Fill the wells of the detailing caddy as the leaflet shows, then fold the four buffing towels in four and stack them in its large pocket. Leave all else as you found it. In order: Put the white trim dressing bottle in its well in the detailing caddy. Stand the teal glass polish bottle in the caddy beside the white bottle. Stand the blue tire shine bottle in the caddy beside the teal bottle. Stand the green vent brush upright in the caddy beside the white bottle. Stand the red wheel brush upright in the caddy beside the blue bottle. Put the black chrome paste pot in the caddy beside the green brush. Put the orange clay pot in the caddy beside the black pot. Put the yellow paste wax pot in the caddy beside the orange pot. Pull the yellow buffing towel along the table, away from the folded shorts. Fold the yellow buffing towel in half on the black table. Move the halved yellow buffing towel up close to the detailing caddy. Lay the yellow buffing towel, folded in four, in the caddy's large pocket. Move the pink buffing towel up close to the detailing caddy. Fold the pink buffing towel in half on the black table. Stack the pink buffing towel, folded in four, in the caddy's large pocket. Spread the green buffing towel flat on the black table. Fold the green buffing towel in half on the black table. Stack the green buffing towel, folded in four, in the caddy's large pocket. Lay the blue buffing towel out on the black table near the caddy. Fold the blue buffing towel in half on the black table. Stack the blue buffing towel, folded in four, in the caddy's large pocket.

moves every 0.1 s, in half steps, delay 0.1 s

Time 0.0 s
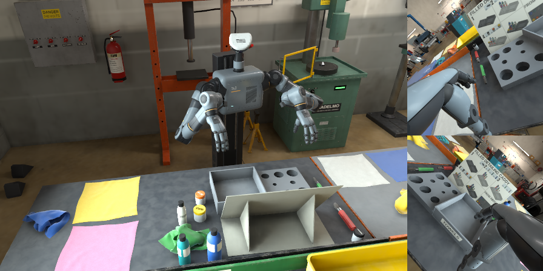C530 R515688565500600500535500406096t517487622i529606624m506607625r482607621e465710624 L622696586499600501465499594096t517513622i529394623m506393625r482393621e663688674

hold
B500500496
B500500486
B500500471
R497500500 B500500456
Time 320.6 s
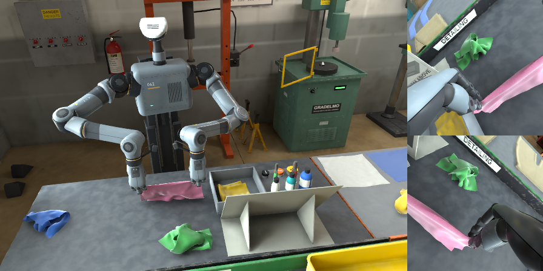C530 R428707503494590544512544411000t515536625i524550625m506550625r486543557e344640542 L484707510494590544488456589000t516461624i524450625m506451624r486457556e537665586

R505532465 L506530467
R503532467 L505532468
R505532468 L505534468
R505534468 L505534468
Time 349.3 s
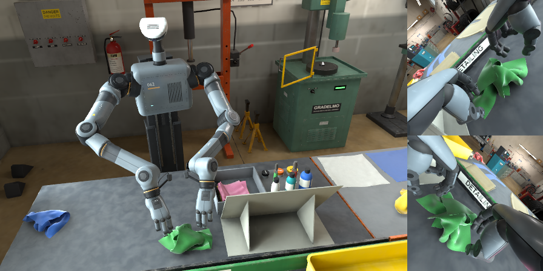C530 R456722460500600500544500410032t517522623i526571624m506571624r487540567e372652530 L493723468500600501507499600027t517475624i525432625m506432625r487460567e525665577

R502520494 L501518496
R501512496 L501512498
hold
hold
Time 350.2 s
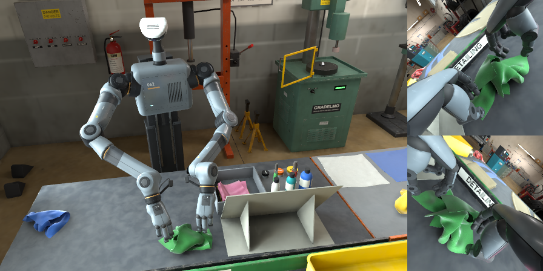C530 R457727458500600500544500410032t517522623i526571624m506571624r487540567e374654531 L493727467500600500508500600026t517475624i525432625m506432625r487460567e523666576

R503516500 L500516497
R503524500e511504499 L501522496
R501524498 L502524497r500500501
R501520498 L501520498
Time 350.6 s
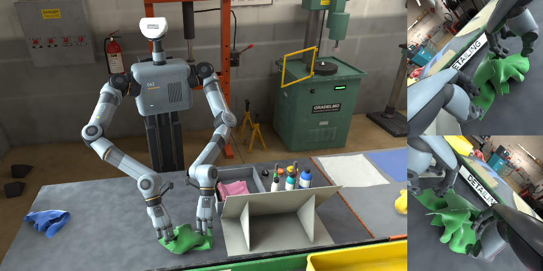C530 R457730458500600500543500410032t517522623i526571624m506571624r487540567e376655531 L493730466500600500508500600023t517473624i525434625m506433625r487460566e521666576

R500518500 L500516500
R500514500 L500514500
R500508500 L500510500
R502506501 L499506502
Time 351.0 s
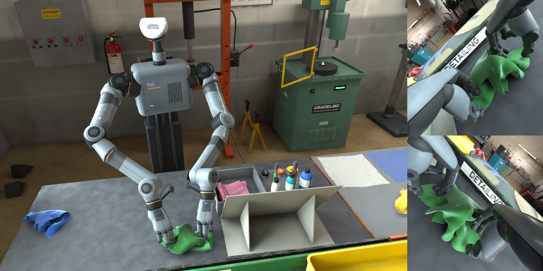C530 R457734458500600500544500410032t517522623i526571624m506571624r487540567e378657531 L493734466500600500508500600023t517473624i525434625m506433625r487460567e519667575

Ri500501500
Rt500504500i500499500m500498500r500500499 Lt500501500
Rt501508499i500497500m500496499r500500497
Rt501511499i500496500m500495499
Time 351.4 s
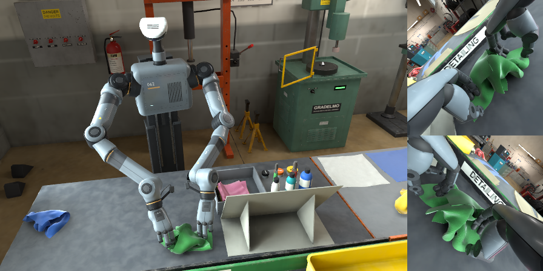C530 R457735458500600500544500410031t517523623i526571624m506571624r487540566e378657532 L493734466500600500508500600022t517472624i525434625m506433625r487460567e519667575

R498504499t501508499i500496500r500500497 Lm500500499
Rt500503500r500500497
Rt500499500r500500497
Rr500500497 Li500501500
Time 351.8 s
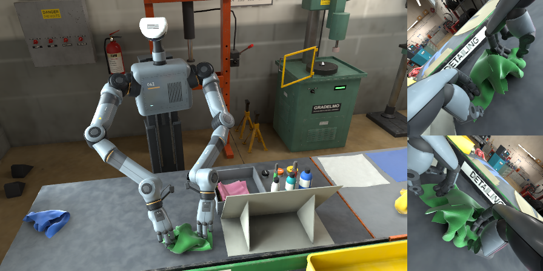C530 R457735458501600500544500410017t518532622i525567624m506566623r487540563e378657532 L493734466500600500508500600023t517473623i525434625m506434624r487460567e519667575

Rt500506498i500496499m500496499r500501498 Lt500496500i500505500m500504501
Rt501515496i499492498m500492498
Rt502520493i499489497m500490497r500501498 Lt500495500i500505500
Rt502516494m500491497r500501498 Lt500496500i500505500m500505500
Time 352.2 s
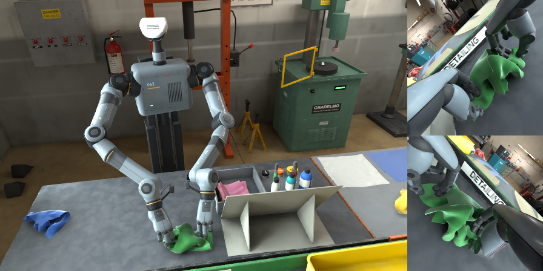C530 R457735458501600500544500410010t518536621i525563623m506563622r487541560e378657532 L493734466500600500508500600017t517470623i525437625m506436625r487460567e519667575

Rt501510496i499493498m500493498r500501498 Lt500496500i500505500m500506500
Rt501509497r500501498 L502506501t500496500i500505500
Rt501510497i499492498m500495499 Lt500496500i499505500m500506500
Rt501511496i499491498m500494498 Lt500496500i499505500m500506500
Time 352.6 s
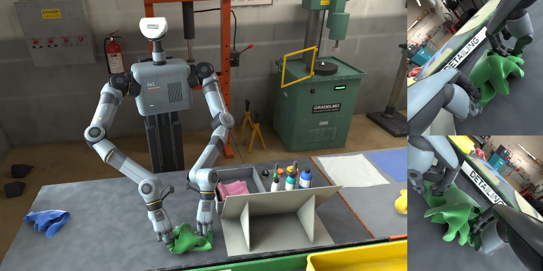C530 R457735458500600500544500410000t518545619i525559623m506556621r487542557e378657532 L493734466500600500508500600007t517466624i524443625m506442625r487460567e519667575

Lt500495500i499506500m500506500
Rt501512495i499490497m500493498 Lt500495500i499506500m500506500
Rt502513495i499489497m500493498 Lt500495500i499506499m500506500
Rm500492497 Lt501493499
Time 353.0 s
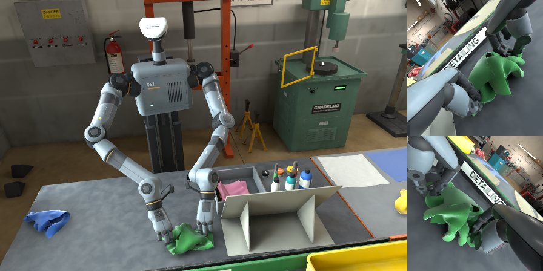C530 R457735458500600500544500410000t518545620i525558624m506555622r486542557e378657532 L493734466500600500508500600000t516463624i524447626m506448625r487460567e519667575

Rt502514494i499489496 Lt501495499m500503499
Rt502515493i499488495m500492496 Lt502485495i499508497m500506496r500500498
Rt502516493 Lt503477490i499512494m500510493r500500497
Rm500492496 Lt504473487i499515493m500512492
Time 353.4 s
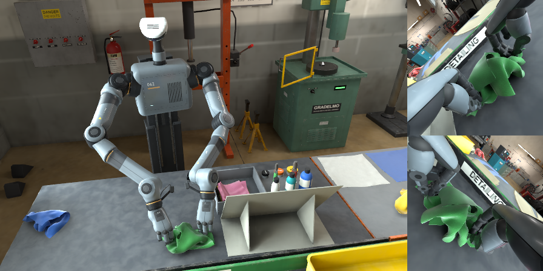C530 R457735458500600500544500410000t518544620i524557624m506554622r486542557e378657532 L493734466500600500508500600000t516460624i524451624m506452625r487460567e519667575

Lt504474488m500510494r500500497
Ri499488496m500491496 Lr500500497
Lr500500497
Lr500500497
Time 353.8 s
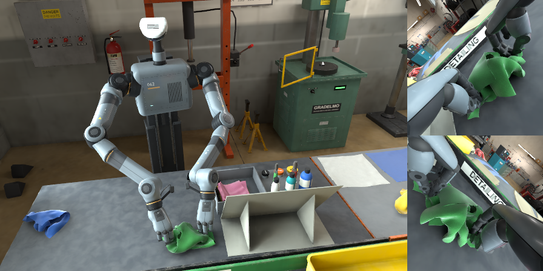C530 R457735458500600500544500410000t518545620i524557624m506554623r486542557e378657532 L493734466500600500508500600000t516457623i524450625m506454623r487460563e519667575

Rt502517493i499488495m500491496 Lr500500497
R500502500 L500504500
R500498500 L500500500r500499497
R499490502t502517492i499487495m500490495 L499492502
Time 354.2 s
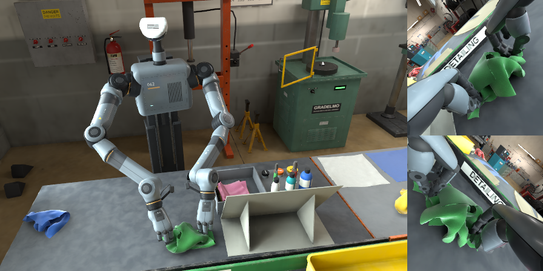C530 R457734458500600500544500410000t518545621i524557624m506554623r486542557e378657532 L493734466500600500508500600000t516457623i524450625m506454623r487460559e519667575

R499482502 L499484502
R498476503t502518492 L500476503r500499499
R498472503 L499474504r500498499
R495470503 L499474504
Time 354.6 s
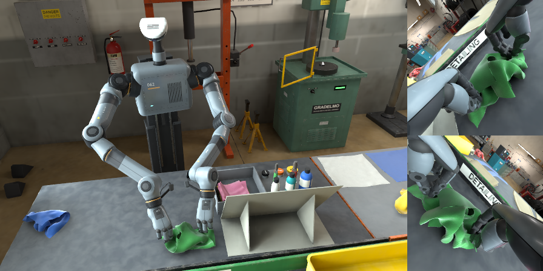C530 R457731458500600500544500410000t518545621i524557624m506553623r486542557e376656531 L493731467500600500508500600000t516457623i524450625m506455623r487459557e520667576

R493468505 L496472505e517492504
R489464507500502500500 L497466507500498500500
R486460512500504500500m500490495 L494462511t502492497i500503498m500498499r500501501
R478456515502506501500 L494458513500496500500r500501503
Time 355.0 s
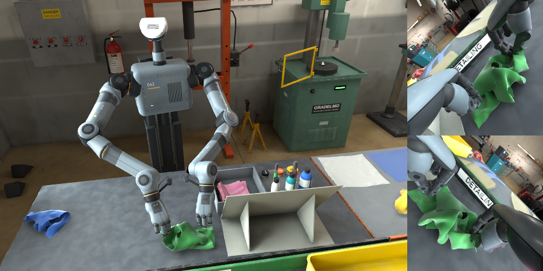C530 R455724459500600500543499410000t518545621i524557625m506553623r486542557e372653531 L492725468500600500507500600000t516457623i524450625m506455623r486457556e524666577

R473454517502508501500i499486495 L492452517500496500500i500504498m500499499r500500501
R472452519500508500500e463476504 L489450520502496501500t501489496i499507497m500502499r500499498
R471454520500508500500t502518491e462472506 L489450520502494501500t500497499i500503499m500499501
R471452520500508500500m500490495e464472507 L488450521500494500500t500500499i500502499m500498501r500500499
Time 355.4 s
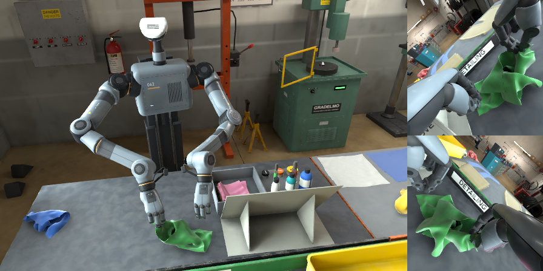C530 R450714463500600500538500408000t517545621i524556625m506553623r486542557e364648532 L490715471500600500504500600000t517457623i524447625m506452623r486457557e528665579

R471452520502508501500t502519491 L489450520500496500500r500501502
R471452520502508501500 L489448520500496500500r500501504
R472452519500508500500i499486494 L489448520501494498500r500501504
R472452519500508500500 L488450521501494498500i500501500
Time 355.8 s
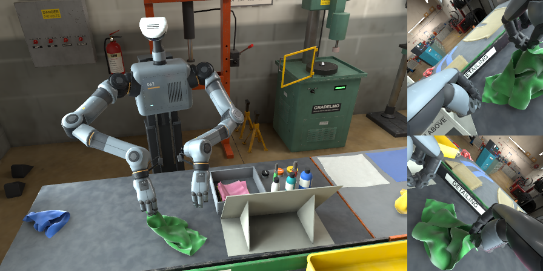C530 R443704467500600500532500405000t517545621i524556625m506552623r486542557e356642534 L488704475500600499500501600000t517458622i524447625m506451623r487458558e531665580

R474452520502508501500 L487448520500496500500
R475450521503508500500 L489448520502496501500m500498501
R478448521500508500500 L489448520502494501500r500500501e509486492
R480448522500508500500e478466508 L489448520500494500500
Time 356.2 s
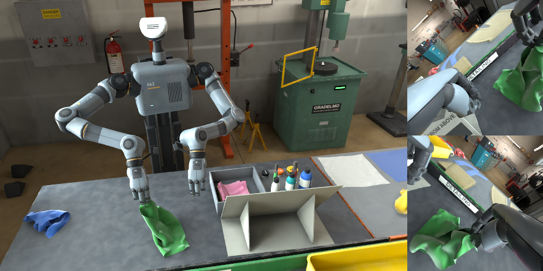C530 R438693472500600500526500403000t517545621i524556625m506552623r486542557e349637537 L486693480500600500496500600000t517458622i524447625m506451623r487458560e532663580

R483448522502508501500 L489450520501494498500
R481446521502508501500 L489448520500494500500
R481448521500508500500 L489448520500494500500
R481448521500508500500 L489450520501494498500
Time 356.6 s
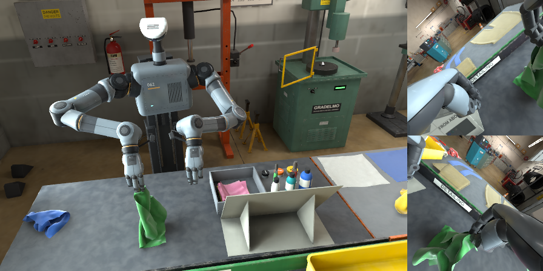C530 R433681476500600500520500402000t517545621i524556625m506552623r486542557e345630539 L483681484500600499491501600000t517458622i524447625m506450624r487458561e533661579

R483452522502508501500 L488452518502494501500
R486462517 L492462514502496501500
R491474511500504500500 L495474509500496500500
R496486505 L499488504
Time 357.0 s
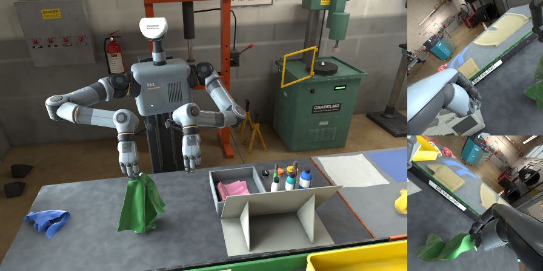C530 R429671481500600500515500401000t517545621i524556625m506552623r486542557e341624541 L481671488500600500487500599000t517458622i524447625m506449624r487458561e533659577

Lm500501500
hold
L500500500
hold
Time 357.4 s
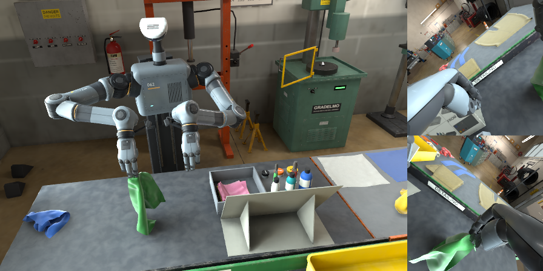C530 R429670481500600500514500401000t517545621i524556625m506552623r486542557e341623542 L481670488500600500486500599000t517458622i524447625m506450624r487458561e533658576

hold
hold
Li500502499
hold
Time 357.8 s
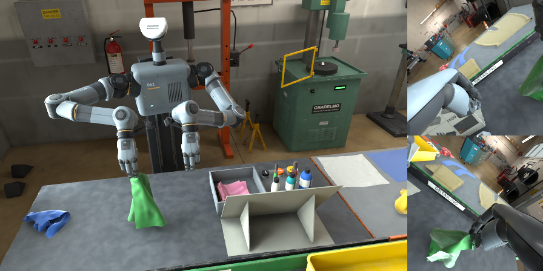C530 R429670481500600500514500401000t517545621i524556625m506552623r486542557e341623542 L481670489500600500486500599000t517458622i524447625m506450624r487458561e533658576

hold
hold
hold
hold
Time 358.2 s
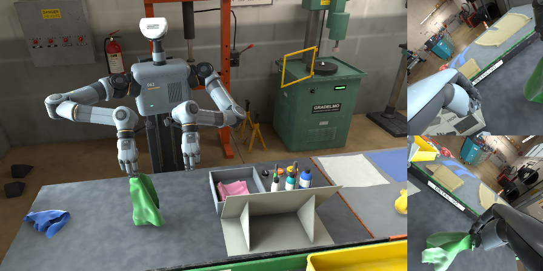C530 R429670481500600500514500401000t517545621i524556625m506552623r486542557e341623542 L481670488500600500486500599000t516459622i524448625m506450624r487458561e533658576

hold
hold
hold
hold
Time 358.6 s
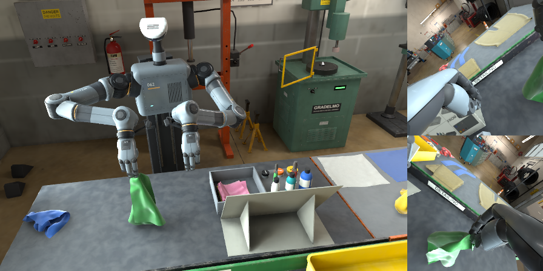C530 R429670481500600500514500401000t517545621i524556625m506552623r486542557e341623542 L481670488500600500486500599000t516459622i524448625m506450624r487458561e533658576

hold
hold
hold
hold
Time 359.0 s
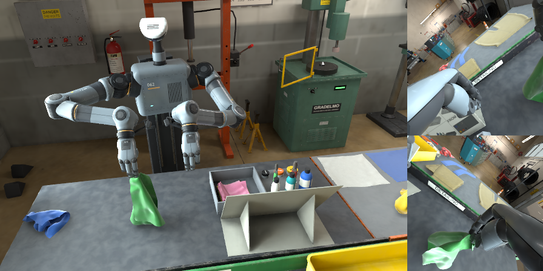C530 R429670481500600500514500401000t517545621i524556625m506552623r486542557e341623542 L481670488500600500486500599000t516459622i524448625m506450624r487458561e533658576

hold
Li500501500
hold
hold
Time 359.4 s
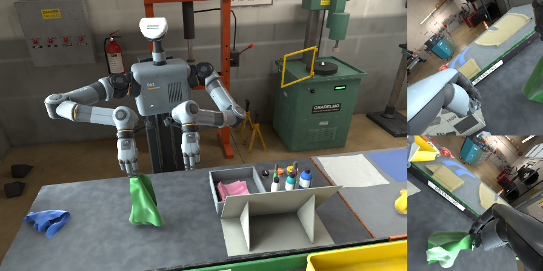C530 R429670481500600500514500401000t517545621i524556625m506552623r486542557e341623542 L481670488500600500486500599000t516458622i524447625m506450624r487458561e533658576

hold
hold
hold
hold
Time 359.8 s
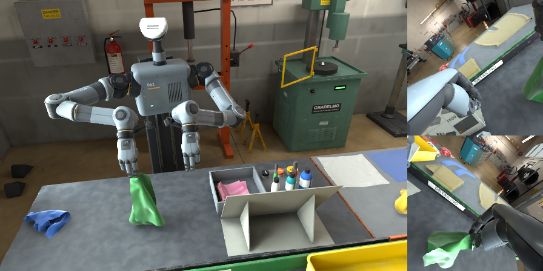C530 R429670481500600500514500401000t517545621i524556625m506552623r486542557e341623542 L481670488500600500486500599000t517458622i524447625m506450624r487458561e533658576

hold
hold
hold
hold
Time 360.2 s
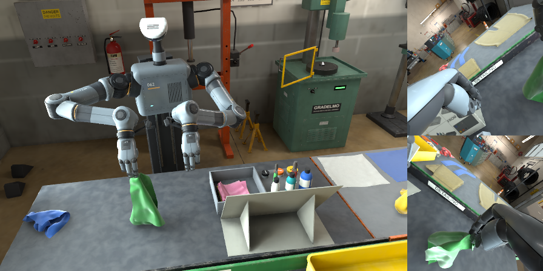C530 R429670481500600500514500401000t517545621i524556625m506552623r486542557e341623542 L481670488500600500486500599000t517458622i524447625m506450624r487458561e533658576

hold
hold
Li500502500
Li500502500
